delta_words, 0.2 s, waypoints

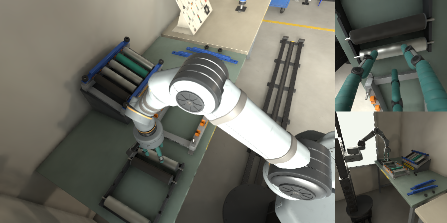R -115 706 316, 1 100 0, -100 1 -3, 64. Base. Camera 799, -8 80 60, 100 10 0

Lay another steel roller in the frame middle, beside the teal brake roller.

R left 6 down 14 near 10 tipaway 0 B500500500
